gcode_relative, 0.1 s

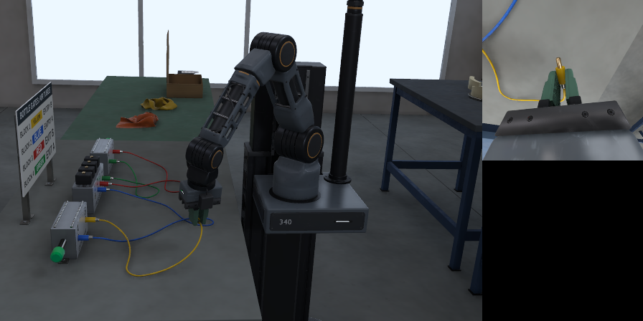R 299 -306 87, -20 -7 -98, -34 94 1, 13. Base. Camera 1654 -367 699, -94 12 -32, 11 99 4

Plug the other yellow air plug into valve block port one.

G91 G1 X-21.7 Y-17.7 Z-0.3 A0.1 B-0.2 C6.0 S0.0
